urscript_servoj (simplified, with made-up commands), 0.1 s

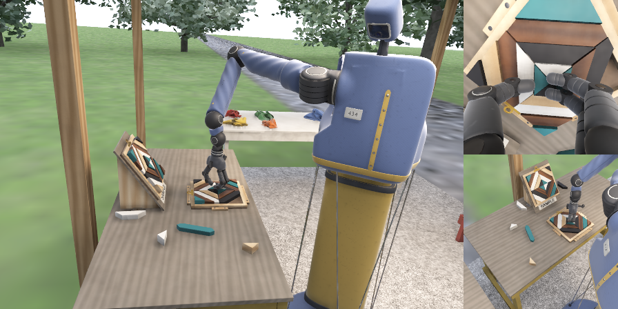R joints 70 119 -117 129 -47 -20 8, 146 -675 890, 0 -4 -100, 13 99 -4, 18, tips 0 -21 159, 15 19 160, -15 19 160. Torso joints 861. Base. Camera 1479 119 1659, -83 -44 -35, -49 87 6
servoj([1.2291, 2.0818, -2.0506, 2.2489, -0.8260, -0.3572, 0.1344])
rq_move(225)
set_thumb([0.000, -0.021, 0.159])
set_index([0.015, 0.019, 0.160])
set_middle([-0.015, 0.019, 0.160])
set_torso([0.861])
set_base([0.000, 0.000, 0.0000])

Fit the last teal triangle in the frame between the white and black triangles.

servoj([1.2148, 2.0933, -1.9901, 2.2713, -0.8727, -0.3384, 0.1856])
rq_move(206)
set_thumb([0.000, -0.030, 0.159])
set_index([0.015, 0.027, 0.161])
set_middle([-0.015, 0.027, 0.160])
set_base([0.000, 0.000, -0.0004])
